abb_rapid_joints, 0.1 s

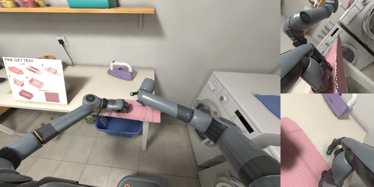R joints 54 24 -61 91 35 -75 55, 595 54 6, -12 -3 -99, 95 29 -12, 28, tips 17 16 108, 27 77 109, 6 44 75, -13 40 67. L joints 9 60 -30 99 -54 46 83, 492 144 14, 28 -42 -86, -10 88 -46, 0, tips 24 -44 81, 24 -50 125, 6 -44 75, -13 -40 67. Torso joints 578. Base. Camera 130 10 537, 71 8 -70, 11 -99 0
T_ROB_R: MoveAbsJ [53.8,24.3,-61.4,91.4,34.5,-75.1,54.9], vmax, fine, tool0;
T_ROB_R: g_MoveTo 28.2;
T_ROB_R: Set_thumb [17.4,15.6,107.6];
T_ROB_R: Set_index [26.8,77.1,108.6];
T_ROB_R: Set_middle [5.6,43.6,74.8];
T_ROB_R: Set_ring [-13.1,40.5,66.5];
T_ROB_L: MoveAbsJ [9.1,60.0,-29.7,98.5,-54.5,45.7,83.3], vmax, fine, tool0;
T_ROB_L: g_MoveTo 0.0;
T_ROB_L: Set_thumb [23.9,-43.8,80.7];
T_ROB_L: Set_index [23.7,-50.0,124.7];
T_ROB_L: Set_middle [5.6,-43.6,75.5];
T_ROB_L: Set_ring [-13.1,-40.4,66.9];
Set_torso [578.1];
Set_base [0.0,0.0,0.0];

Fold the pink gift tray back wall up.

T_ROB_R: MoveAbsJ [52.5,24.5,-62.0,92.9,33.1,-75.2,56.0], vmax, fine, tool0;
T_ROB_R: g_MoveTo 28.3;
T_ROB_R: Set_thumb [17.5,15.2,107.4];
T_ROB_R: Set_index [26.5,77.2,108.7];
T_ROB_R: Set_middle [5.6,43.6,74.9];
T_ROB_R: Set_ring [-13.1,40.0,66.8];
T_ROB_L: MoveAbsJ [9.3,59.7,-30.2,97.9,-54.9,45.6,83.0], vmax, fine, tool0;
T_ROB_L: Set_thumb [24.1,-43.9,80.6];
T_ROB_L: Set_index [23.6,-52.7,125.2];
T_ROB_L: Set_middle [5.6,-43.7,75.4];
T_ROB_L: Set_ring [-13.0,-40.1,66.9];
Set_base [0.1,0.0,0.0];
